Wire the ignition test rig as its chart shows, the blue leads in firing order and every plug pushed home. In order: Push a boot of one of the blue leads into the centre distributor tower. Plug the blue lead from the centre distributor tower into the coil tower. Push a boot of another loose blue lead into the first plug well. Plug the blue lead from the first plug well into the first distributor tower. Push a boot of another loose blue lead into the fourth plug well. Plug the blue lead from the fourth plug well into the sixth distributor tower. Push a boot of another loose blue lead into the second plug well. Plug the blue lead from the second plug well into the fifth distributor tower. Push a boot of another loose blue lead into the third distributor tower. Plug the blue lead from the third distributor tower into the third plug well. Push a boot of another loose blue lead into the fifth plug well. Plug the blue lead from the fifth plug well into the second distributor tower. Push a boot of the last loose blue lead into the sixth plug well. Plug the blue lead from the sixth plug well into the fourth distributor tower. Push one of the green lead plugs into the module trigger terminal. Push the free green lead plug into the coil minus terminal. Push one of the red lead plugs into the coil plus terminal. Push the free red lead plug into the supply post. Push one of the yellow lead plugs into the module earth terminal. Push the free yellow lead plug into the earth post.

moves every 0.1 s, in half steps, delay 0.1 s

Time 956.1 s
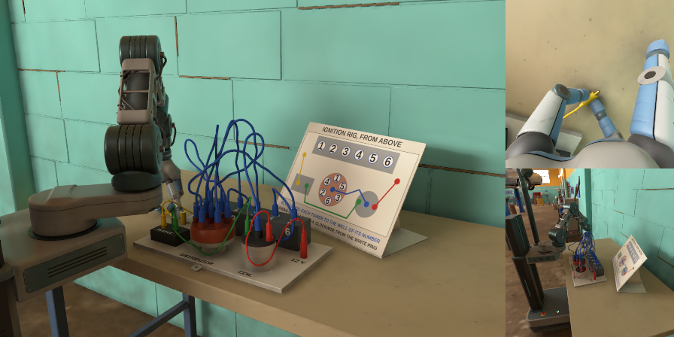C516 R428630610500600500583500556008t500487657i616500645m500514657r383500644e430512561

hold
Ri496500503r507500505
Ri499500501r507500505
R500502500i501500499
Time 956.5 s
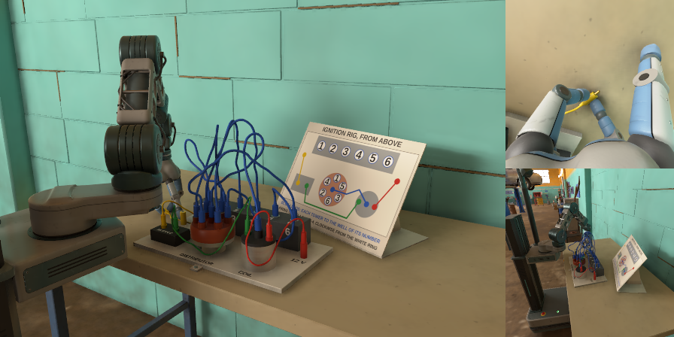C516 R428630610500600500583500556008t500487657i610500649m500514657r385500646e430512562

R500496500
R500490500
R500482498
R500474496m500492496r504500503
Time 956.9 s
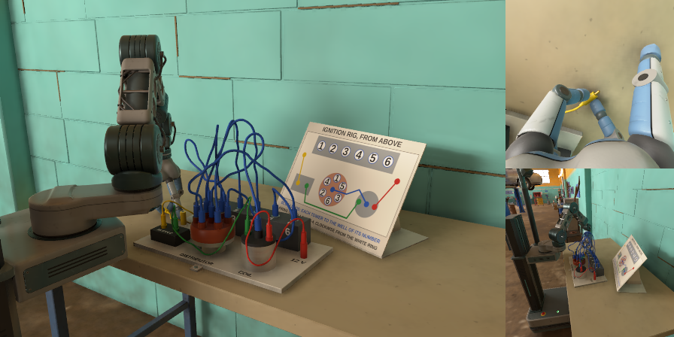C516 R428628610500600500583500556008t500487657i612500648m500514657r390500649e430511560

R503466490500498500500e503484470
R504460482e504482460
R507460473500498500500r497500498
R510462463500496500500
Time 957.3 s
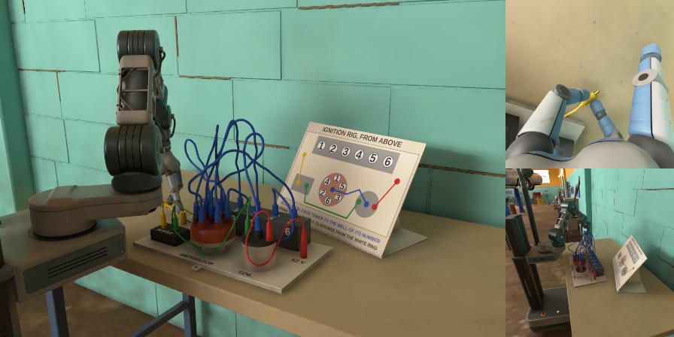C516 R429621608500600500583500556008t500487657i612500648m500514657r393500651e431507552

R513470453500494500500
R516476445500494500500
R516482439498494502500
R520484440498494502500
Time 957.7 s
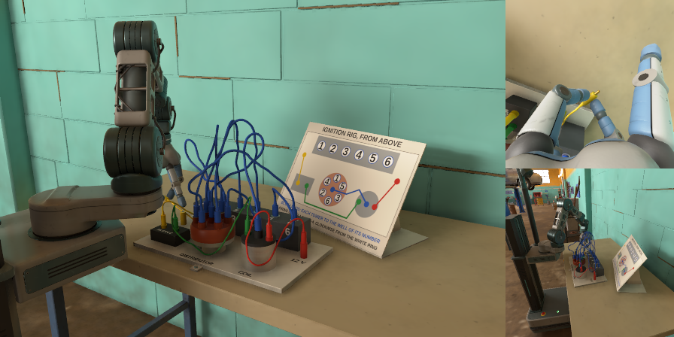C516 R432615597500600501580499560008t500487657i612500648m500514657r389500649e433502540

R524488444500494502500
R529494451502494502500
R536500462504496502500
R539506470504496504500
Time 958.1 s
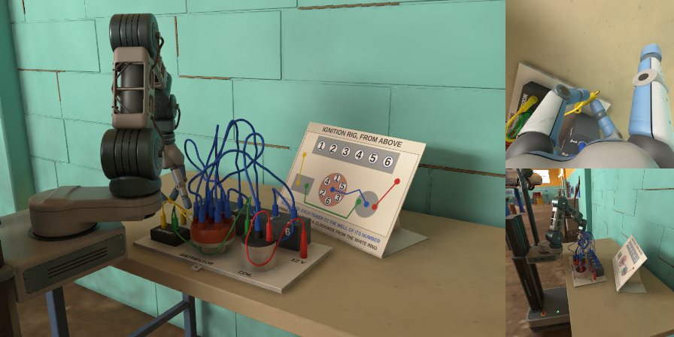C516 R437613586499600502577500563008t500487657i612500648m500514657r389500649e435499530

R541508474504496504500
R539510474504498504500
R528514481
R515516490
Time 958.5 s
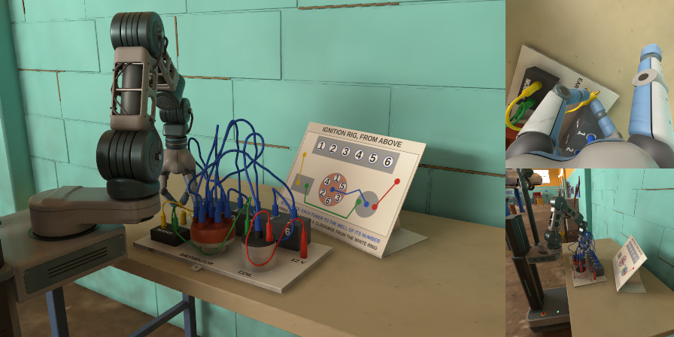C516 R445614580496600505576500565008t500487657i612500648m500514657r389500649e438500526

R506512499
hold
R500500500502498500500
hold
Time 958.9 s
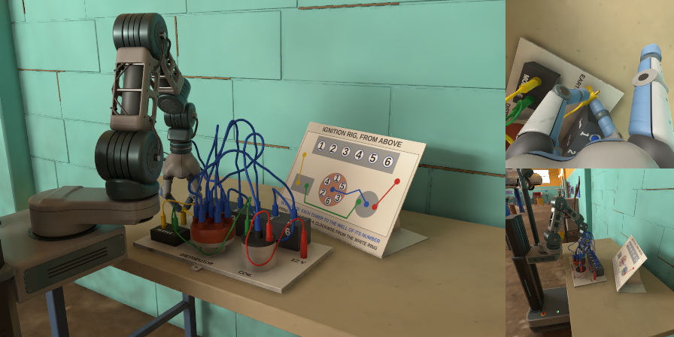C516 R446617579495600505576500565008t500487657i612500648m500514657r389500649e439500527

R500500500500500500500
R500500500
hold
Rm500493497r499500499
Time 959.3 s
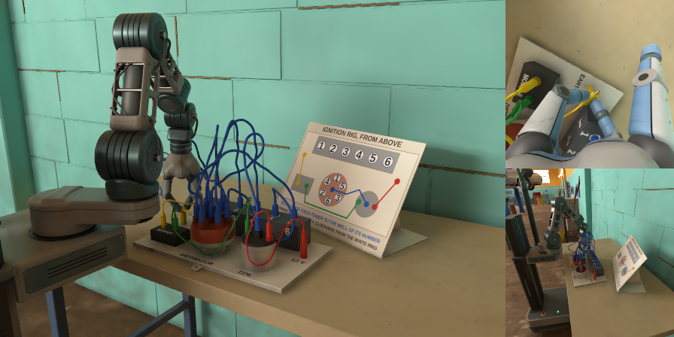C516 R446616579495600505576500565008t500487657i612500648m500514657r389500649e439500527

R498502500t500503499i501500499m500495498r498500498
R498506500i503500498m500496498r496500497
R498508498t500502499i504500497m500496498r499500499
R500510498i505500496m500497498
R498508500491500491500r499500499
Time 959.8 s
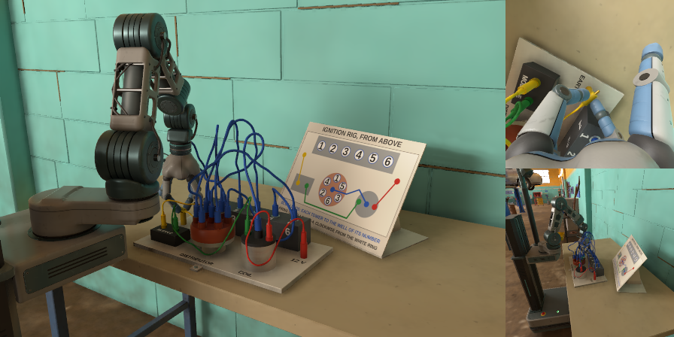C516 R446617579495600505576500565008t500487657i614500646m500514657r387500647e439500528

R498506502480500484500t500501500i504500497m500498499r497500498
R498502504491500493500i503500497r496500497
R500502498511500509500i503500497r496500497
R505500492515500514500t500502499
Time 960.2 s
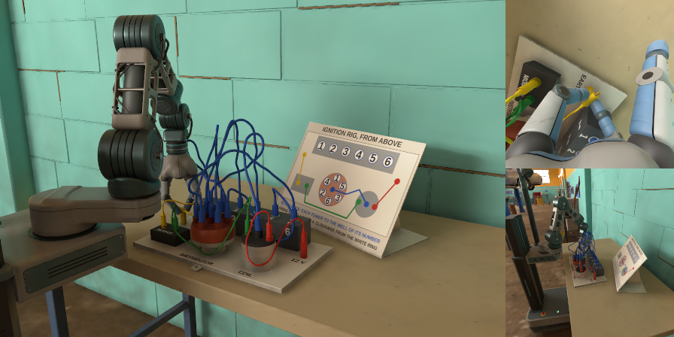C516 R446618580500600499576500565009t500486658i619500643m500515657r384500645e438501530

R502500496507500507500i502500498r498500498
Rr498500498
hold
hold
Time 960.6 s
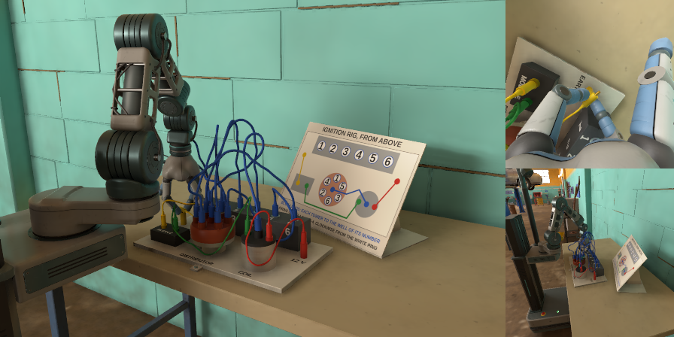C516 R446618579496600505576500565009t500486658i621500641m500515657r382500643e439500528

Ri501500499r499500499
Rm500497499r499500499
Rt500505497i499500500m500492496r501500501
Rt500508496i497500503m500487494r504500503
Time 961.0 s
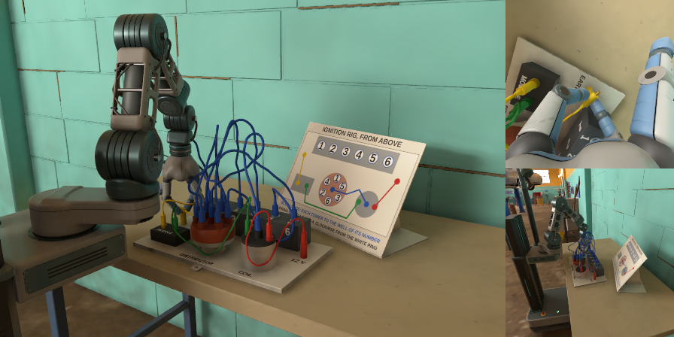C516 R446618579496600505576500565009t500487658i621500641m500515658r381500642e439500528

R498498504t500509495i493500505m500485492r507500505
R493496507i493500505r507500505
R491496509i493500505m500486493r507500505
R491498511i493500505r507500505
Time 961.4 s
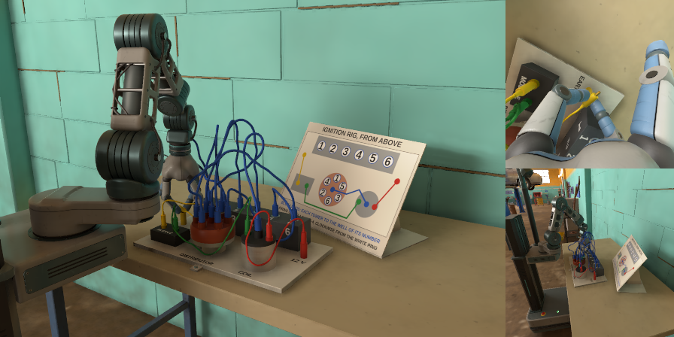C516 R445618580496600505576500565007t500488657i615500646m500514657r387500647e438500529

R489500513i493500505r507500505
R489502513i493500505r507500504
R491504511i493500504r508500504
R493506509i493500504r507500504
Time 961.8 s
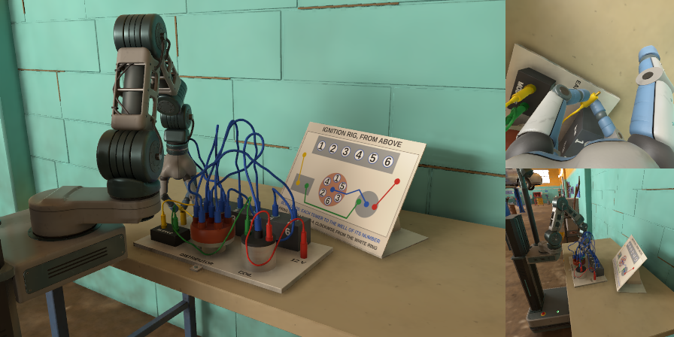C516 R443618583496600505576500565007t500488657i607500651m500514657r395500652e438501531

R493510507r506500503
R496514504i495500502
R500516500
R504516496
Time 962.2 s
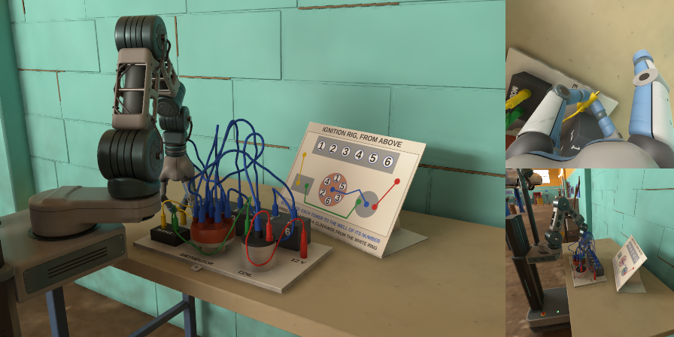C516 R442620584496600505576500565007t500488657i600500655m500514657r401500655e438502534

R505516494i498500501
R507514493
R505510494
R502504496
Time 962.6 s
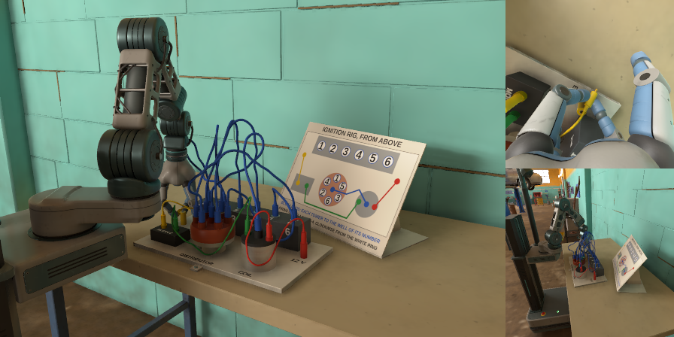C516 R443623583496600505576500565007t500488657i598500655m500514657r402500655e438502535

hold
hold
hold
R498490504t500509496m500484492
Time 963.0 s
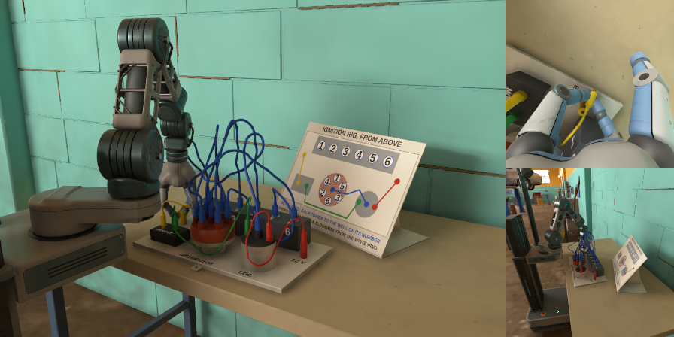C516 R443623583496600505576500565007t500488657i598500656m500514657r402500655e438502535

R495480508494500495500t500510495m500483491
R493472509482500484500
R495466510469500473500
R500464502461500466500
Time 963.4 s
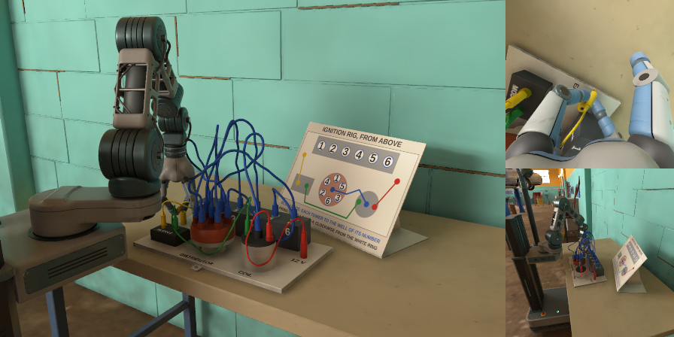C516 R442619584503600496576500565007t500488657i598500656m500514658r402500655e434502539

R505464494458500463500
R509470489460500464500e456522570
R511478487463500468500
R510492485476500477500
